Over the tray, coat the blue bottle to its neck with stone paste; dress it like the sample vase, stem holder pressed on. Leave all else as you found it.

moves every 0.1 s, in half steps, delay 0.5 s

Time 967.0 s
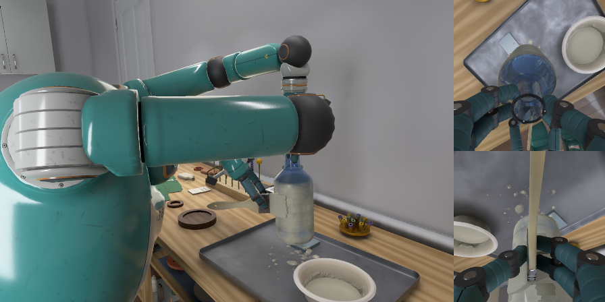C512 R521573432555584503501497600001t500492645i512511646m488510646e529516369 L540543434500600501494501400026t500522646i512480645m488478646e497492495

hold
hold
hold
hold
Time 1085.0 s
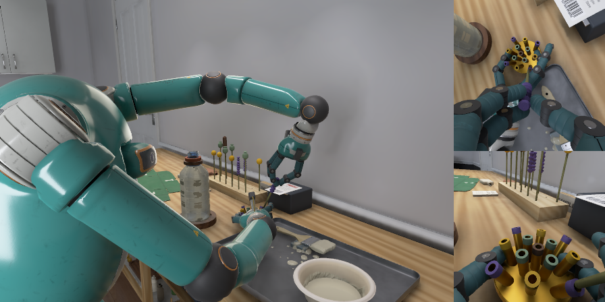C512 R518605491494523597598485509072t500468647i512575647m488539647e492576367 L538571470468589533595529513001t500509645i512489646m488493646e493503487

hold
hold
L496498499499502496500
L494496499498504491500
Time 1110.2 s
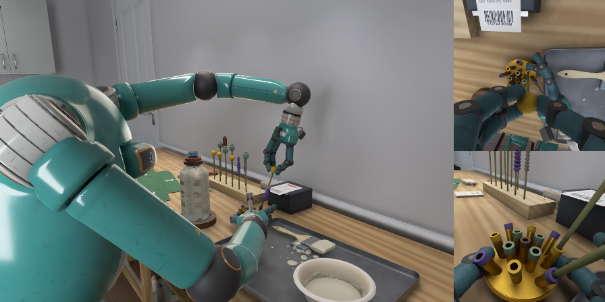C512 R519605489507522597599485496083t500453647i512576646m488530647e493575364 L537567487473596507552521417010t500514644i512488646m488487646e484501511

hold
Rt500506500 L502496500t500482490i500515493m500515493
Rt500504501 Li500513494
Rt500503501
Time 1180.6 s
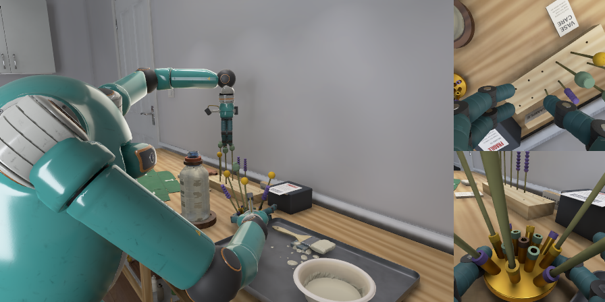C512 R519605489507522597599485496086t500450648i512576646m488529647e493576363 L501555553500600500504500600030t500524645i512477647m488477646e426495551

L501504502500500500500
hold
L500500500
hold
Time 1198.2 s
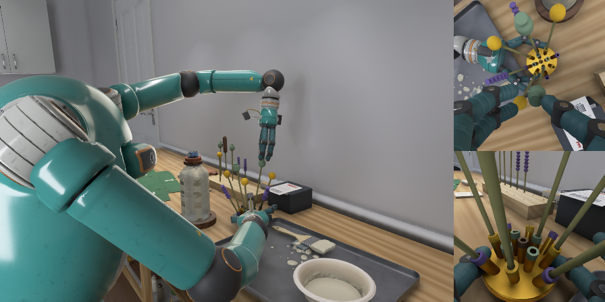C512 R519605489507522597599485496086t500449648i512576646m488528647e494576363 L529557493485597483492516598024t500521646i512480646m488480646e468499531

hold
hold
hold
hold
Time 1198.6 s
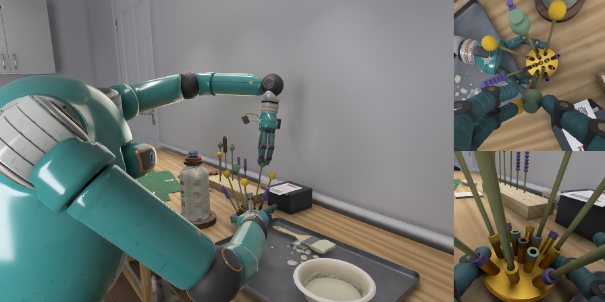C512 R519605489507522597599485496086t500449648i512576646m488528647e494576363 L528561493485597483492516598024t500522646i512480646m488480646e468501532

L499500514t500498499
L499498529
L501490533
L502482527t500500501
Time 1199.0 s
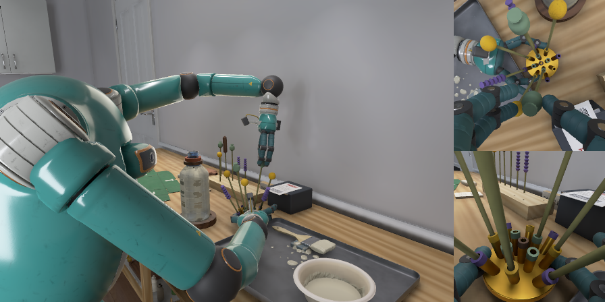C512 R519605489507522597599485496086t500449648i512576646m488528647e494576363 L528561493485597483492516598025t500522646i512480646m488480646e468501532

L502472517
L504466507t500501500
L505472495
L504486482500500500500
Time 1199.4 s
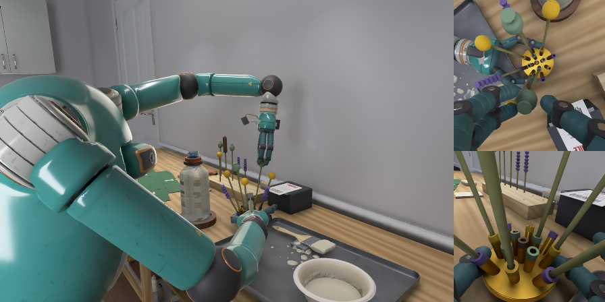C512 R519605489507522597599485496086t500449648i512576646m488528647e494576363 L528561496485597482492516598023t500520645i512480646m488480646e467501533

L502494474
L501498469
L501500480
hold
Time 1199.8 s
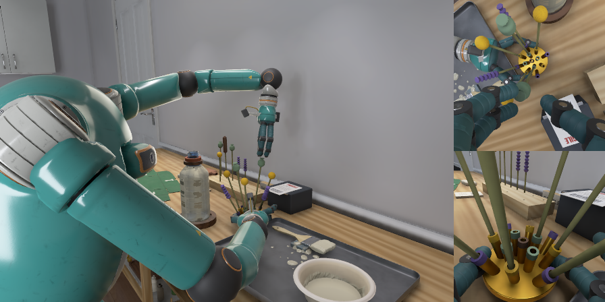C512 R519605489507522597599485496086t500449648i512576646m488528647e494576363 L529555499485597482492517598024t500521646i512480646m488480646e466499533

hold
hold
L500502492
L502504484
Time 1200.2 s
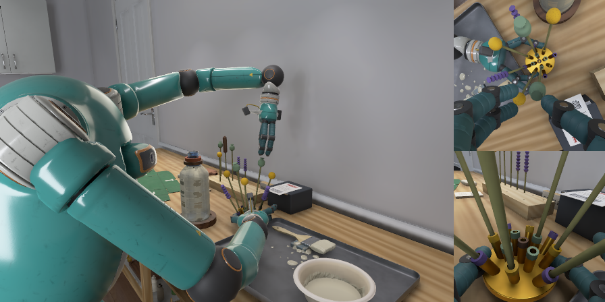C512 R519605489507522597599485496086t500449648i512576646m488528647e494576363 L529553494485597483492516598024t500521645i512480646m488480646e468498531

L501506486
L499508494
L498510500
L500510500
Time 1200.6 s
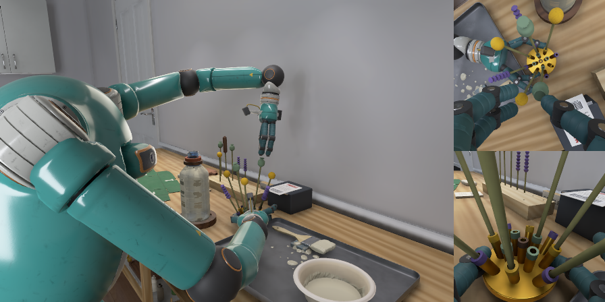C512 R519605489507522597599485496086t500449648i512576646m488528647e494576363 L529553494485597482492517598024t500521645i512480646m488480646e468498531

L500510500
L498514500t500501501
L496518499
L496522499t500504502
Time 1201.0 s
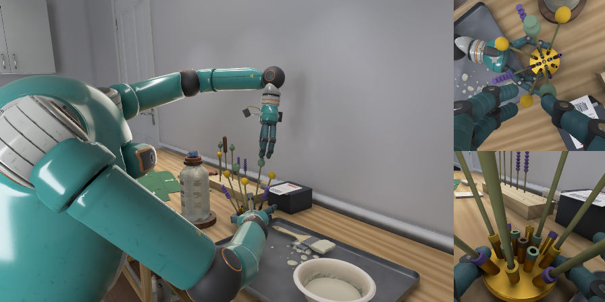C512 R519605489507522597599485496086t500449648i512576646m488528647e494576363 L529555491485597482492516598024t500521645i512480646m488480646e469499530

L498524500t500507503
L498526501t500509504
L496526501t500511505
Lt500512505
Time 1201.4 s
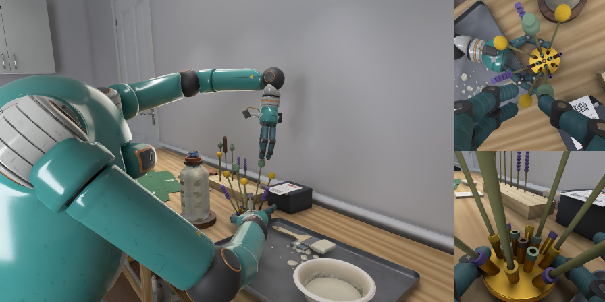C512 R519605489507522597599485496087t500448648i512576646m488528647e493576363 L529555491485597483492516598020t500517644i512480646m488480646e469499531

Lt500514506
Lt500515506
Lt500517506
Lt500518506
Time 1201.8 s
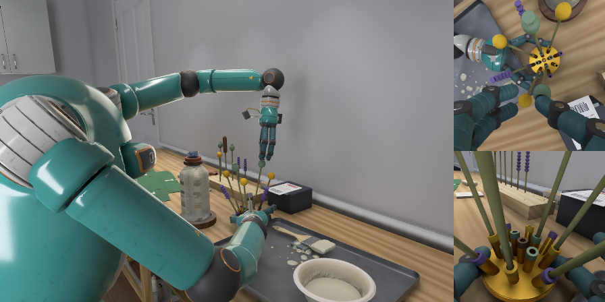C512 R519605489507522597599486496087t500448648i512576646m488528647e493576363 L529556491486597483492516598017t500514642i512480646m488480646e469499531

Lt500519506
Lt500517506
Lt500516505
hold
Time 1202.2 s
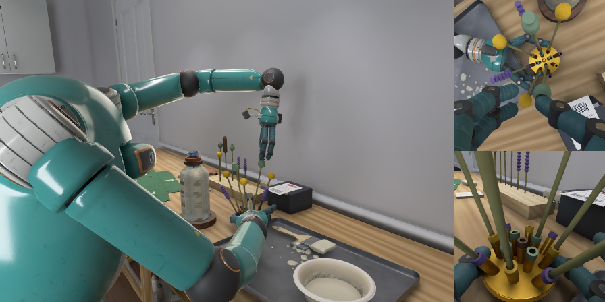C512 R519605489507522597599486496087t500448648i512576646m488528647e493576363 L529556491486598483492516598018t500515643i512480646m488480646e469499531

hold
L497526505
L496526507
L494526509t500512503
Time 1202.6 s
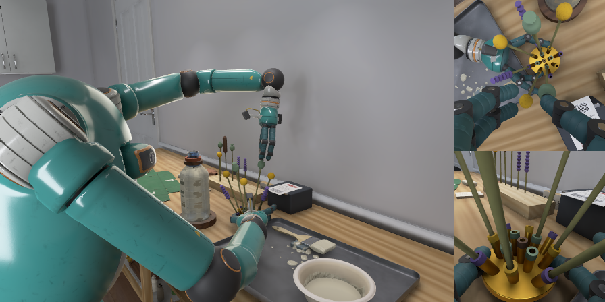C512 R519605489507522597599486496087t500448648i512576646m488528647e493576363 L529556491486598483492516598024t500521646i512480646m488480646e469499531

L493528511t500510502
L493528511t500509502
L494528509t500508502
L494526509t500507502
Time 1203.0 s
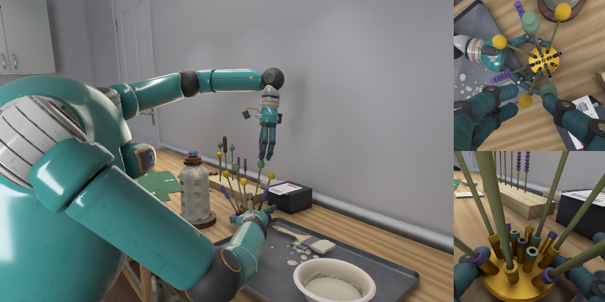C512 R519605489507522597599486496087t500448648i512576646m488528647e493576363 L529556491486598484492515599026t500523646i512480646m488480646e469499531

Lt500506503
Lt500506503
Lt500506503
hold
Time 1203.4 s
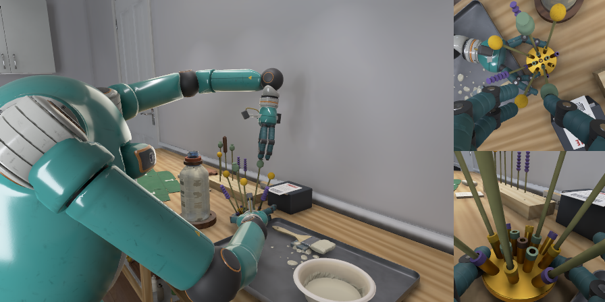C512 R519605489507522597599486496087t500448648i512576646m488528647e493576363 L529556493486598484492515599027t500524646i512480646m488480646e468499531

Lt500507503
hold
hold
hold
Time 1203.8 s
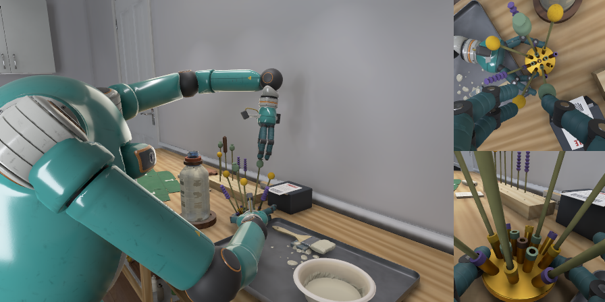C512 R519605489507522597599486496087t500448648i512576646m488527647e494576363 L528556493486598484492515599024t500521645i512480646m488480646e467499532

L496528501
L496530501
hold
Lt500509503
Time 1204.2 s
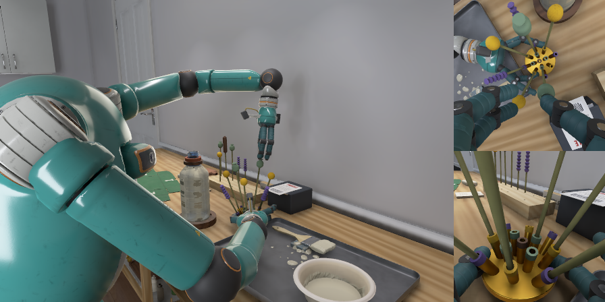C512 R519605489507522597599485496087t500448648i512576646m488527647e494576363 L528556494486598484492515599023t500520645i512480646m488480646e467499532

hold
hold
hold
Lt500511503
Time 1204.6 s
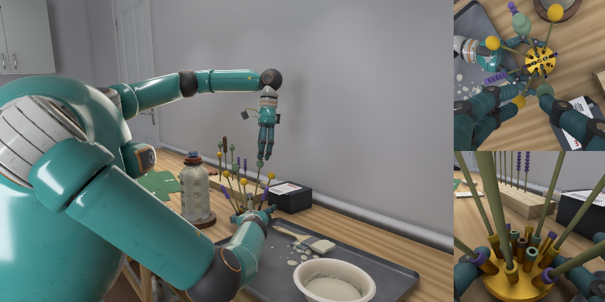C512 R519605489507522597599485496087t500448648i512576646m488527647e493576363 L528556494486598484492515598022t500519645i512480646m488480646e467499532

L497516505t500515503i500497500m500497500
L501490515t500516503
L498476536498502500500t500515503i500497500
L486480571499506496500t500504501
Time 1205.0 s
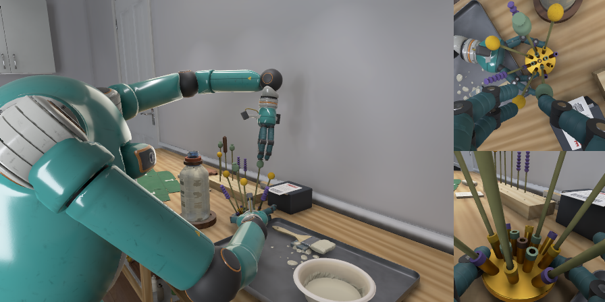C512 R519605489507522597599485496087t500448648i512576646m488527647e493576363 L528557493486598484492515598021t500518644i512480646m488480646e467499532

L473494596501508494500t500494499
L471506608503508495500t500491498
L471510608503510495500
L471510608503510495500e450496529
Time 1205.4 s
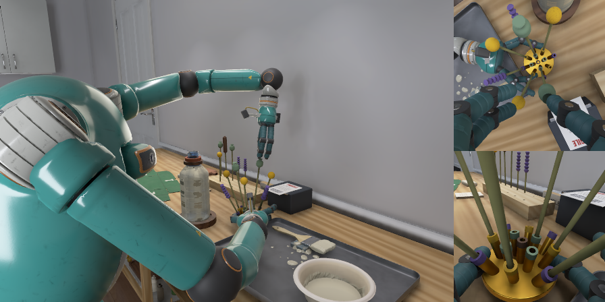C512 R519605489507522597599486496087t500448648i512576646m488527647e494576363 L528555495485597483492516598036t500530647i512478646m488478647e467499532

L471510608503508495500
L471508608503508495500
L469512608503510495500
L471512608503510495500
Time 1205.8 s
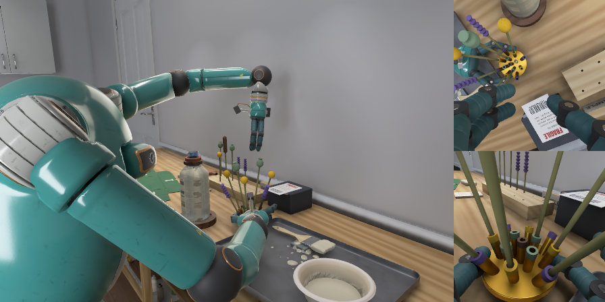C512 R519605489507522597599485496087t500448648i512576646m488527647e494575363 L523553516488598485499515599032t500526646i512477646m488477647e458498539

L471510608503510495500
L471510608505510495500
L471508606505508495500
L472508604503508495500
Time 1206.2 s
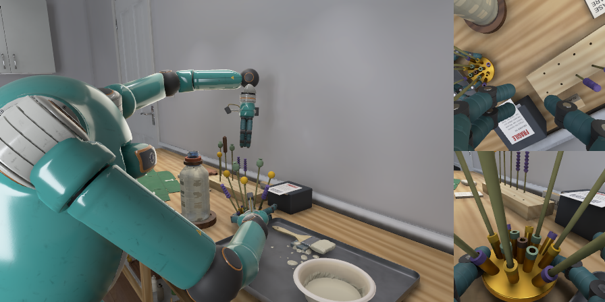C512 R519605489507522597599485496087t500448648i512576646m488527647e494575363 L517555540491599488506513599031t500525645i512477646m488477647e448498545

L475510591503508495500
L483516566503506495500
L489514539502504499500
L496508516
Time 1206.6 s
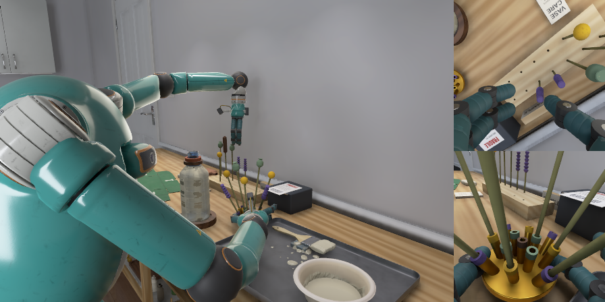C512 R519605489507522597599485496087t500448648i512576646m488527647e494575363 L510557563494599491514510599031t500525645i512477646m488477647e441500548

hold
hold
hold
hold
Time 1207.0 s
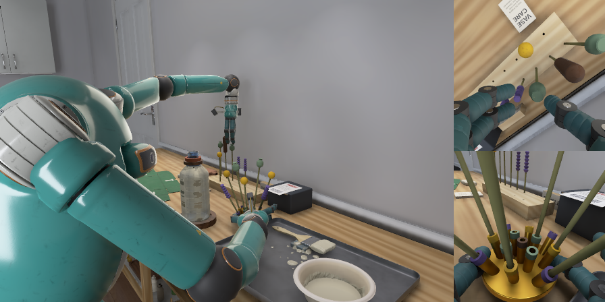C512 R519605489507522597599485496087t500448648i512576646m488527647e494575363 L505559580498600492519508598031t500525645i512477646m488477647e441502548

L504512501
L508524502498502500500
L508530502
L503524503
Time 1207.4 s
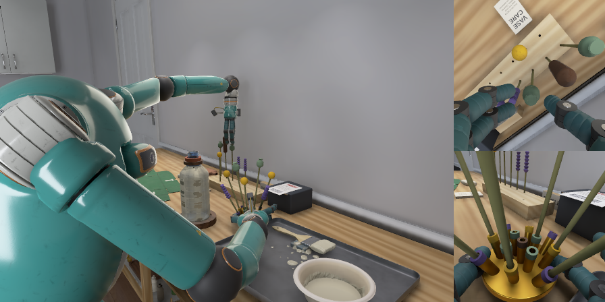C512 R519605489507522597599485496087t500448648i512576646m488528647e494576363 L505560581497600493519507598031t500525645i512477646m488477647e441503548

L500514500
hold
hold
hold
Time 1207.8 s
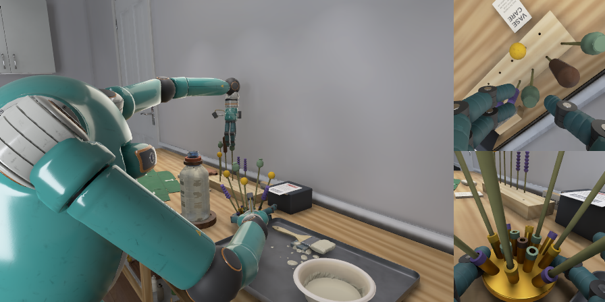C512 R519605489507522597599485496087t500448648i512576646m488528647e494576363 L506563581497600492520508598031t500525645i512477646m488477647e443504548

hold
Lt500495500i500505500m500505500
hold
Lt500495500i500505500m500505500
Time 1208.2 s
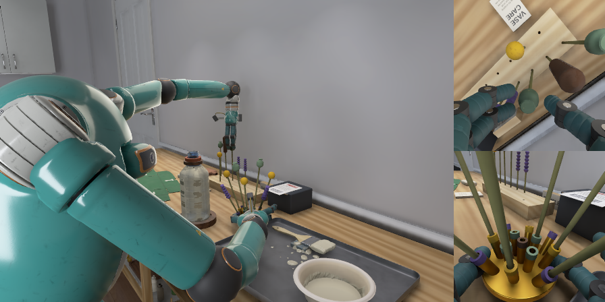C512 R519605489507522597599485496087t500448648i512576646m488528647e494576363 L506565582497600492520508598031t500525645i512477646m488477647e443505548

Lt500495500i500505500m500505500
Lt500495500i500505500m500505500
Lt500495500i500505500m500505500
Lt500496499i500503499m500503499
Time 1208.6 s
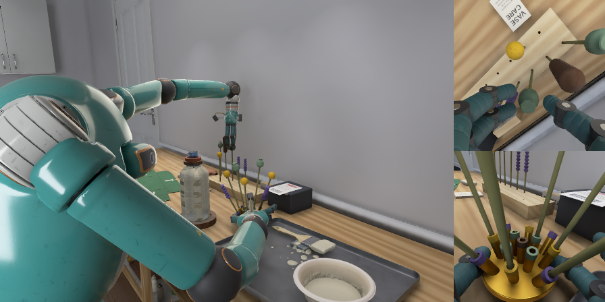C512 R519605489507522597599485496087t500448648i512576646m488528647e494576363 L506565582497600492520508598026t500522645i512479646m488480647e443505548

Lt500486494i500510496m500510496
Lt500476488i500518492m500518492
Lt500473485i500521490m500521490
Lt500473485i500522490m500522490
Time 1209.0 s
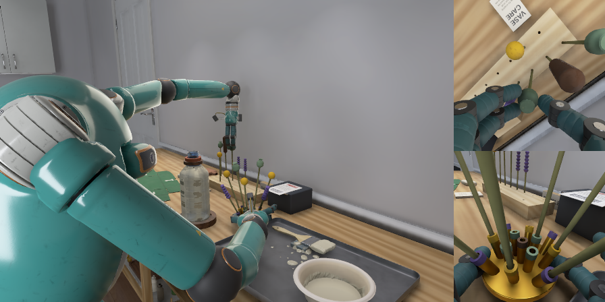C512 R519605489507522597599485496087t500448648i512576646m488528647e494576363 L506565582497600492520508598016t500517646i512484647m488484647e443505548

Lt500474486
hold
Lt500479490i500518493m500517493
Lt500483492i500516493m500514494
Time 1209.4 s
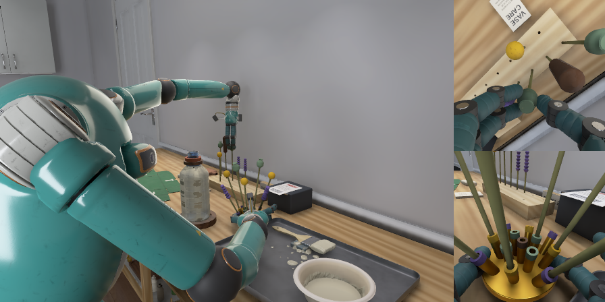C512 R519605489507522597599485496087t500448648i512576646m488528647e494576363 L506565582497600492520508598013t500515645i512485646m488486646e443505548

L500488500t500482492
L500460500t500482491i500517493m500515494
L502438492t500481491
L505428470t500480490m500516493
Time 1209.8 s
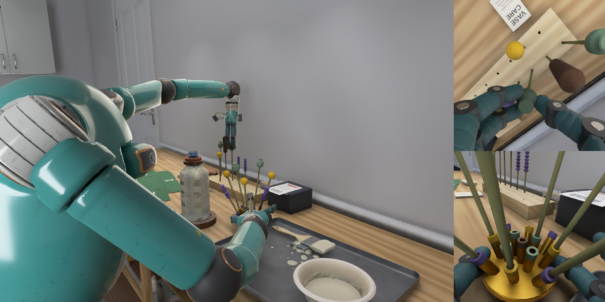C512 R519605489507522597599485496087t500448648i512576646m488528647e494576363 L506565582497600492520508598010t500513644i512486646m488487646e443505548

L509440443502500500500i500518492e480462499
L514470415504500501500t500479490
L516494395505500503500i500519492m500517493
L518502389505500503500t500478489m500517492
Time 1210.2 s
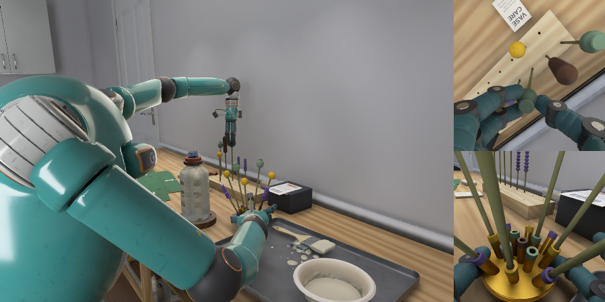C512 R519605489507522597599485496087t500448648i512576646m488528647e494576363 L506560581498600492520508598010t500514644i512486646m488487646e443504548

L519500392503498503500t500476487i500521490m500519491
L519500393503498503500i500522490m500520491
L517500391503500503500
L517500391504500501500
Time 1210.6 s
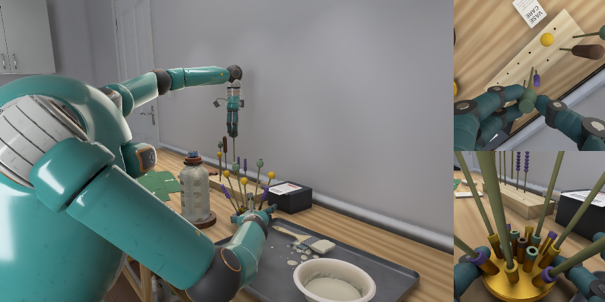C512 R519605489507522597599485496087t500448648i512576646m488528647e493576363 L509550567497600495520506598010t500514644i512486646m488487646e439497548

L519500392504500501500
L519502392505500503500e544490477
L519502392505500503500
L519500392503500503500
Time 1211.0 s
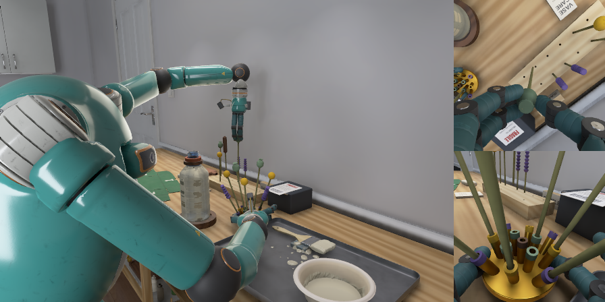C512 R519605489507522597599485496087t500448648i512576646m488528647e493576363 L513550544495600499519502598010t500514644i512486646m488487646e440496547

L519500393504500501500
L519500392506500501500
L519500393505500503500
L518500395503500503500
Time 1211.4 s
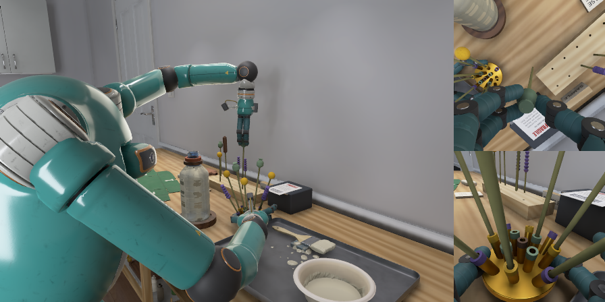C512 R519605489507522597599485496087t500448648i512576646m488528647e493576363 L517550520494600503519498598010t500514644i512486646m488488646e447494544

L514506413502500500500
L508520447502500500500
L503526476e516504485
L502516492
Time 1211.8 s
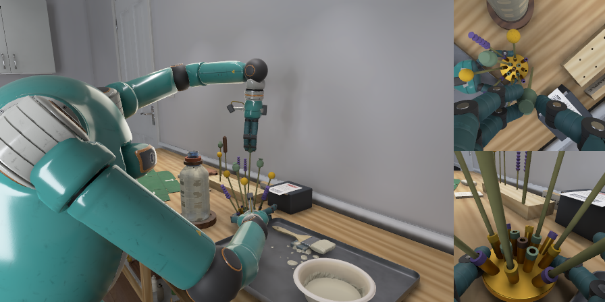C512 R519605489507522597599485496087t500448648i512576646m488528647e494576363 L521550497493599508519494598010t500514644i512486646m488488646e460493536

hold
hold
hold
hold
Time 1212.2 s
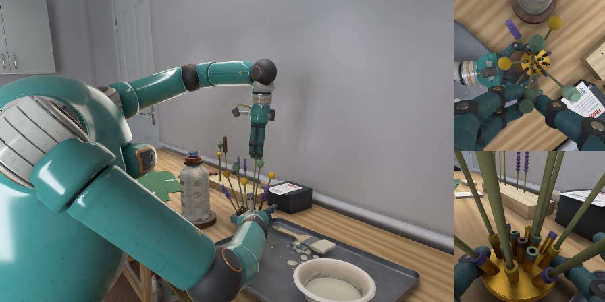C512 R519605489507522597599485496087t500448648i512576646m488528647e494576363 L523553481492599510520492598010t500514644i512486646m488488646e471494526

hold
hold
hold
hold
